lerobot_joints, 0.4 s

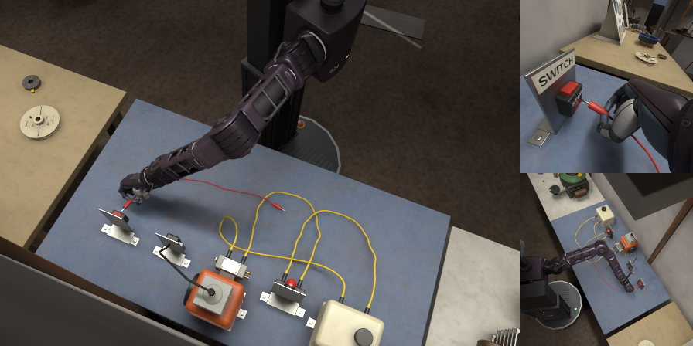R joints 137 67 96 91 -11 -9 -71, -73 -697 54, 12 -44 -89, -97 -25 0, 0, tips 15 29 91, 16 46 92, 6 37 55, -8 35 49, -18 34 45. Torso joints 638. Base. Camera 478 -775 1197, -27 32 -91, 74 68 2
{"j1.pos": 136.8, "j2.pos": 67.2, "j3.pos": 95.8, "j4.pos": 90.7, "j5.pos": -11.3, "j6.pos": -8.6, "j7.pos": -71.1, "grip.pos": 0, "thumb_x.pos": 14.5, "thumb_y.pos": 29.3, "thumb_z.pos": 90.7, "index_x.pos": 15.6, "index_y.pos": 45.6, "index_z.pos": 92.0, "middle_x.pos": 5.8, "middle_y.pos": 36.9, "middle_z.pos": 55.3, "ring_x.pos": -8.4, "ring_y.pos": 35.0, "ring_z.pos": 49.1, "little_x.pos": -18.1, "little_y.pos": 34.0, "little_z.pos": 44.6, "t1.pos": 637.6, "forward.pos": 0.0, "left.pos": 0.0, "turn_left.pos": 0.0}

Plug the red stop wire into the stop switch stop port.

{"j1.pos": 136.7, "j2.pos": 66.7, "j3.pos": 95.6, "j4.pos": 92.7, "j5.pos": -11.4, "j6.pos": -10.1, "j7.pos": -70.9, "grip.pos": 0, "thumb_x.pos": 15.5, "thumb_y.pos": 34.0, "thumb_z.pos": 88.6, "index_x.pos": 16.6, "index_y.pos": 41.8, "index_z.pos": 90.0, "middle_x.pos": 5.6, "middle_y.pos": 36.9, "middle_z.pos": 55.9, "ring_x.pos": -8.4, "ring_y.pos": 35.0, "ring_z.pos": 50.1, "little_x.pos": -17.4, "little_y.pos": 34.1, "little_z.pos": 45.0, "t1.pos": 637.6, "forward.pos": -0.2, "left.pos": 0.1, "turn_left.pos": 0.0}
